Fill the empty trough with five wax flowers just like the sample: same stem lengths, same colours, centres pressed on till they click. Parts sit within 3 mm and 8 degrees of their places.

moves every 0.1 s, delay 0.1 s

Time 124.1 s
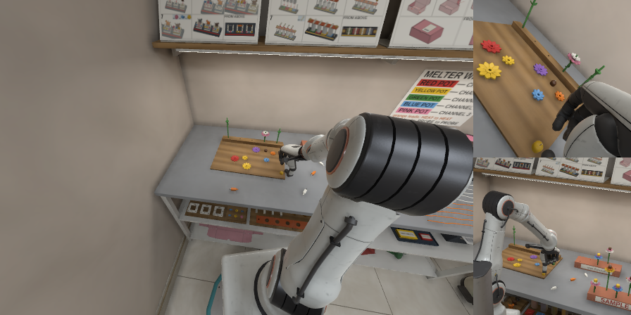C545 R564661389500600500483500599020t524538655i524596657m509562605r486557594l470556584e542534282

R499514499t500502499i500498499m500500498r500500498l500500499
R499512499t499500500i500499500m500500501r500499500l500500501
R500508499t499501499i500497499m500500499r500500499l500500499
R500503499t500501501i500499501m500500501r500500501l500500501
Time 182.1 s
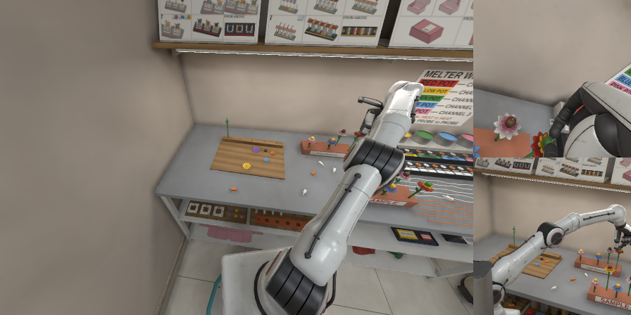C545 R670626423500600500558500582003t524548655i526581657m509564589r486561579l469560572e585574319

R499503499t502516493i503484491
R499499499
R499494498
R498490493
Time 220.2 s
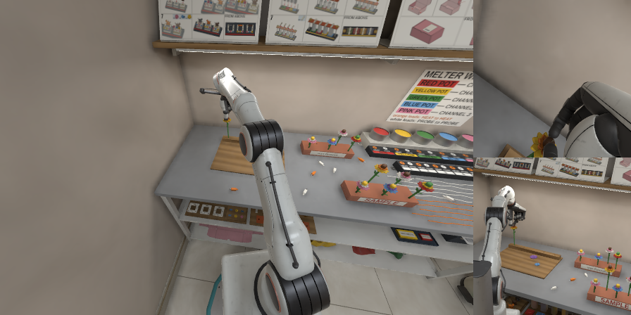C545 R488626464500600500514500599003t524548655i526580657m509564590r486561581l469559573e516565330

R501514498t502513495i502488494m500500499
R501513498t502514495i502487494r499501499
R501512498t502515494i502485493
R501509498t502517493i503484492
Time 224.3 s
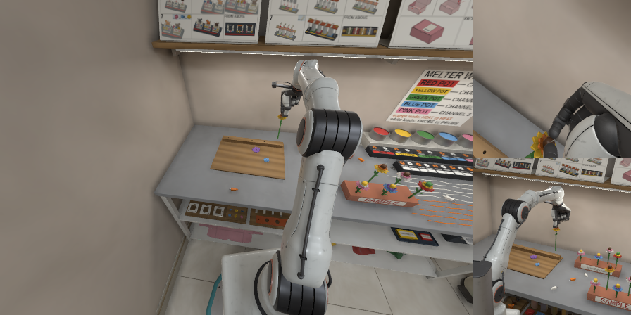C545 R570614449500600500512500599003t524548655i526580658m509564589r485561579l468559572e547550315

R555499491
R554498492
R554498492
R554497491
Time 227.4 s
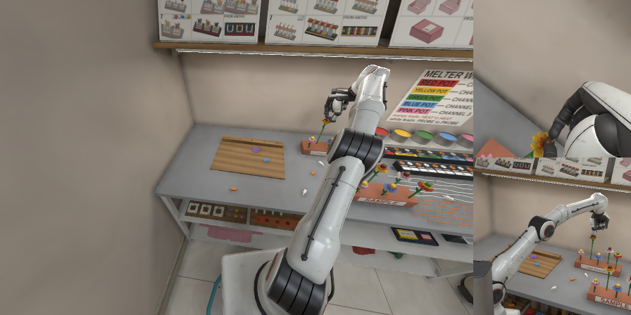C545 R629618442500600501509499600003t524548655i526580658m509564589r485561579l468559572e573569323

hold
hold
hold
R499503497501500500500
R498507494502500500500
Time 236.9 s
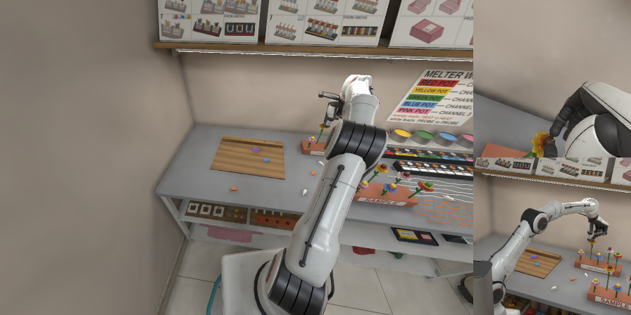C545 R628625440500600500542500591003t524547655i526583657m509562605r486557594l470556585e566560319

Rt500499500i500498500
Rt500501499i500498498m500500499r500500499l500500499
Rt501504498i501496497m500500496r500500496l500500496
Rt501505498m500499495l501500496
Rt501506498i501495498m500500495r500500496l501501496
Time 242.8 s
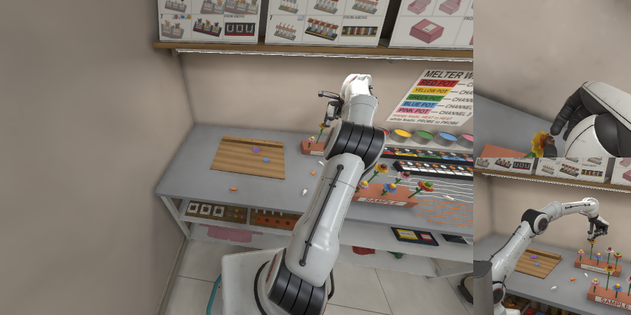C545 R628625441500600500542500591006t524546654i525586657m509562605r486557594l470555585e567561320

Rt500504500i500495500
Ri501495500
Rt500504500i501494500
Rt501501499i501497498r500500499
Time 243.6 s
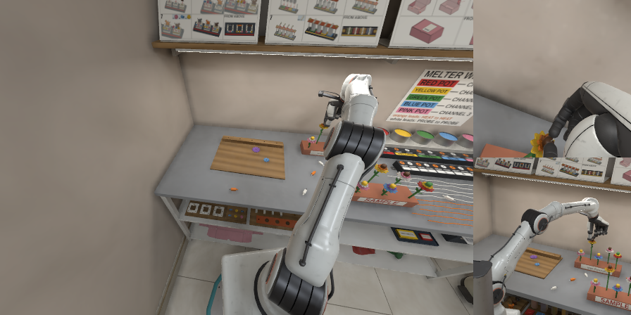C545 R628625441500600500542500591002t525548655i526581657m509562602r486557591l470556582e567561320

Rr500500496
Rm500500496r500501496l501501497
Rm500500496r500501496l500501497
hold
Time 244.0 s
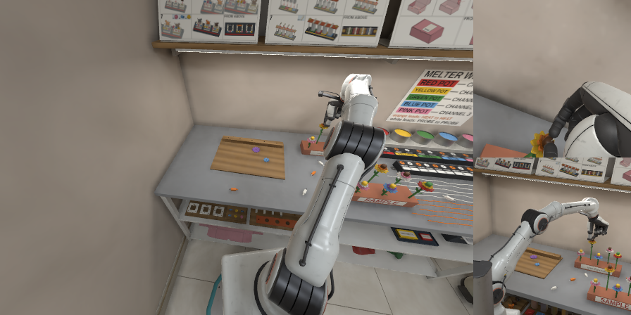C545 R628625441500600500542500591002t524548655i526581657m509562597r486557586l470557578e567561320

Rm500500496r500501496l500501497
Rm500500496r500501496l500501497
R500500499
Rm500501497r499502498l500501498
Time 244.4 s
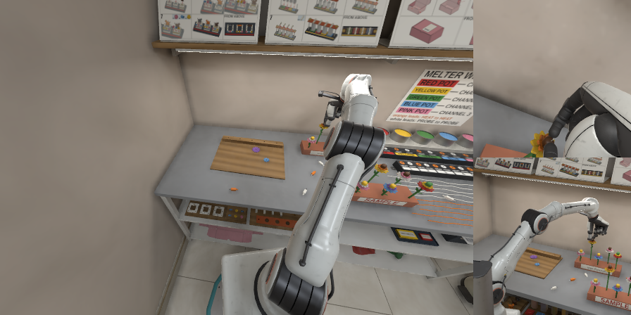C545 R628625441500600500542500591002t524548655i526581657m509562592r486558582l469558574e567561320

hold
hold
R500499496502500500500
R501499494504500501500
R501499494
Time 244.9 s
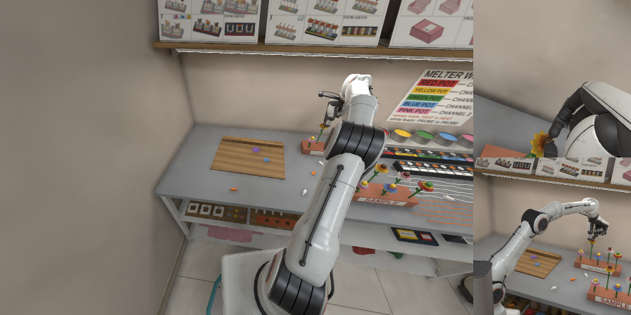C545 R628625441500600501542499591002t524548655i526581657m509563589r486560580l469560572e566560319

R500500497
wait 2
R500500499
hold
Rt501504499i500496498m500501500r500501499
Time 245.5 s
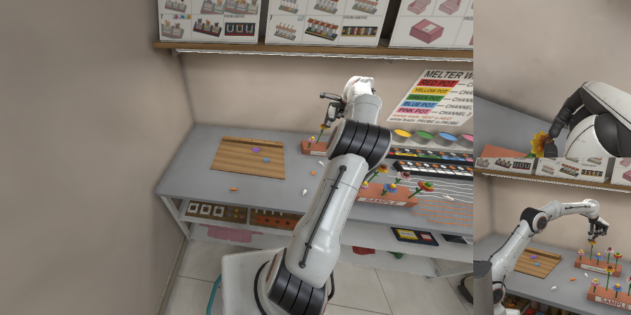C545 R629625440499600503542497591002t524548655i526581657m509563589r486560580l469560572e566558317

Rt500501499i500498499r500501500
Rt500499500i500501500m500499500r500499500
Rt500498500i500502500m500499500r500499500
Rt500498500i500503500
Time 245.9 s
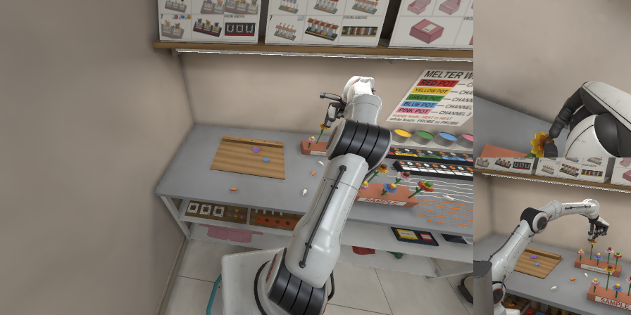C545 R629625440499600503542497591003t524548655i526581657m509563589r486560580l469560572e566558317

Rt500497500i500503500
Rt500495500i499507500m500500503r500499502l500499502
Ri499507500m500499508r500496504l501498505
Rt500498500m500498510r500498508l501496506
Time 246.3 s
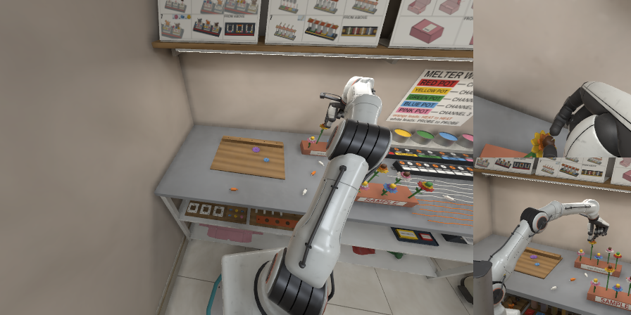C545 R629625440499600503542497591010t524544655i525587657m509562591r486559581l469559573e566558317

Rm500499510l501498507
Ri500501499m500500508r500500505
Rm500501506r500500503l500501504
Rr500500503l501500502
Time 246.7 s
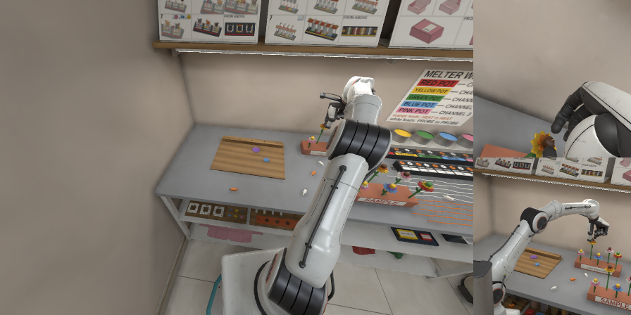C545 R629625440499600503542497591012t524542655i525591657m509561603r486557589l469556581e566558317

Rr500500503l500500502
Rr500500503l501500502
Rr500500503l500499502
R499497499
R499491499
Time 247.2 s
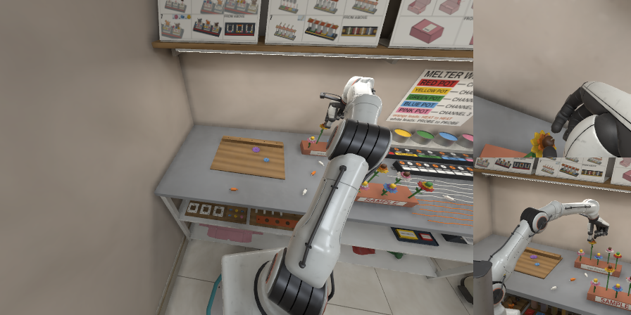C545 R629625440499600503542497591012t524543655i525591656m509562605r486557593l470556584e566558317

R499484499l501500500
R499482499
R499486499
R500491499
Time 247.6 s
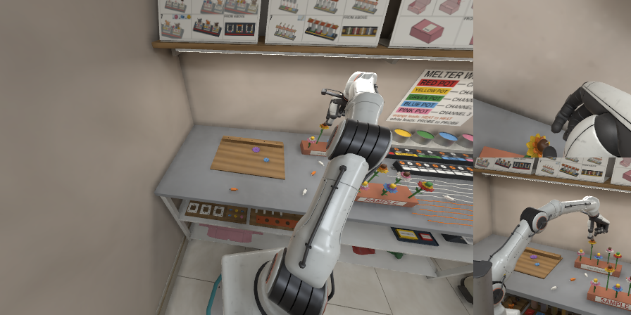C545 R629620440499600503542497591012t524543655i525591656m509562605r486557594l470555584e566558317

R500495499
R500497499
R499498499
hold
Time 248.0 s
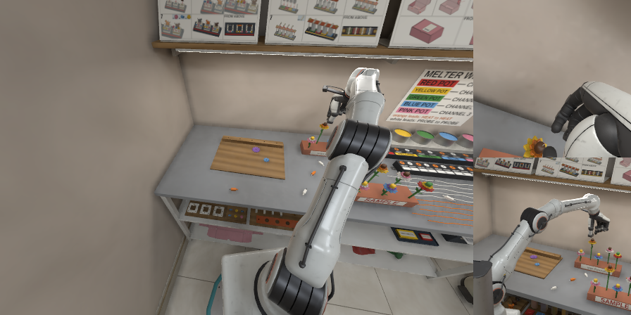C545 R629618440499600503542497591012t524543655i525591656m509562605r486557594l470556584e566559317

hold
R507495491t500494500i499506500
R517492482t499488502i498511502
R527489474499500500500t496484511i497512509
R531489470t497489510
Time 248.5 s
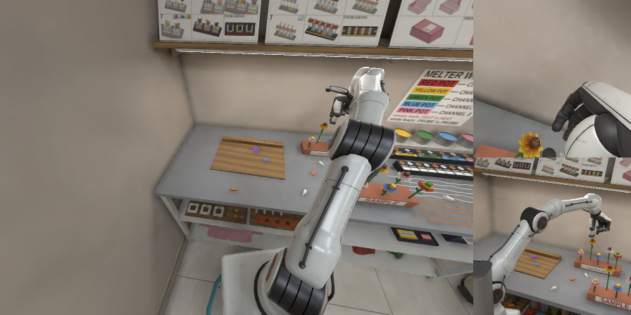C545 R632616436499600503542497591020t524537655i524596657m509562605r486557594l470556584e567557315

R534488468499500500500i498506507
R534489467499500499500t497500502
R534489467499500499500t498500501
R532490469498500500500i500501501
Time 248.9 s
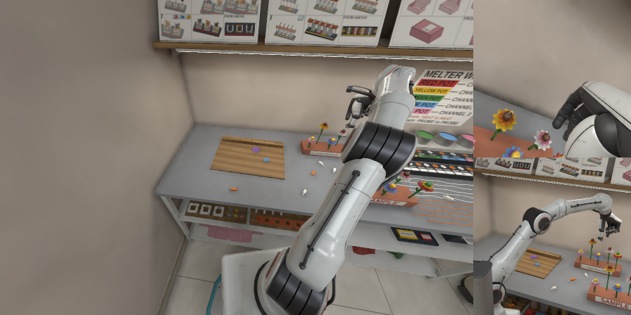C545 R647612423500600502542498591036t520526665i521606666m509562605r486557594l470556584e572556310

R525491476t502499500
R516495484
R507498491t502499500
R503498495
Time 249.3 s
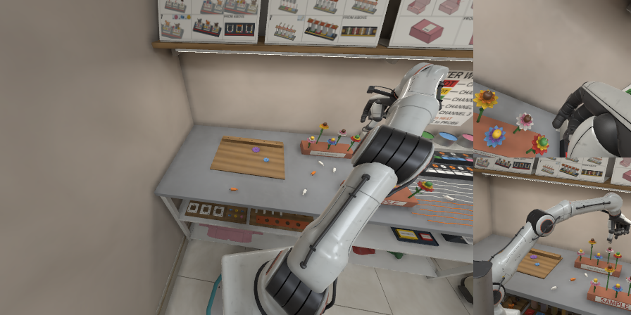C545 R658609413500600501541500591037t520526666i521607667m509562605r486557594l470556584e577557307

hold
hold
R499499499
hold
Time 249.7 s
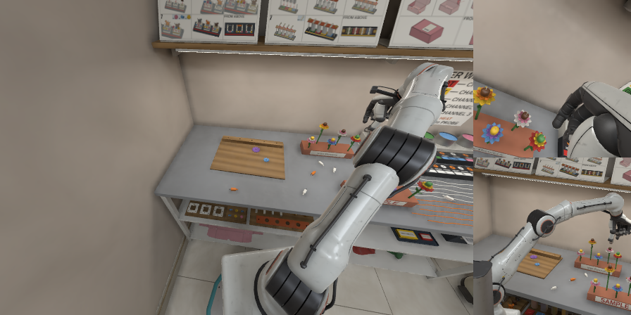C545 R659609412500600500542500591037t521526666i521607667m509562605r486557594l470556584e577557307

hold
hold
hold
hold
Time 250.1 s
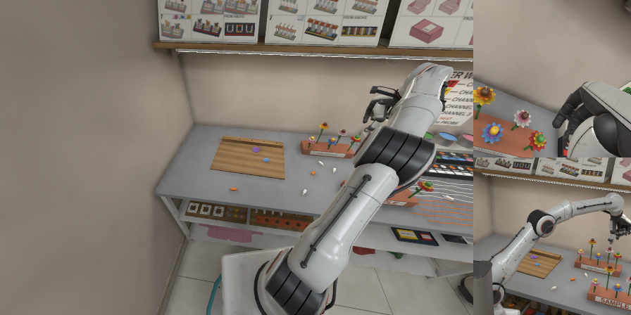C545 R659609412500600500542500591037t521526666i521607667m509562605r486557594l470556584e577557307

hold
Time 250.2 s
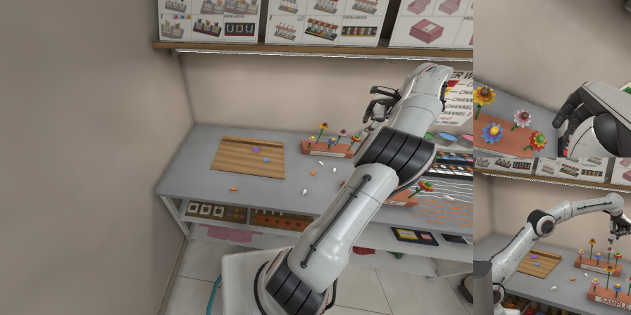C545 R659609412500600500542500591037t521526666i521607667m509562605r486557594l470556584e577557307

hold
hold
hold
hold
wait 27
done
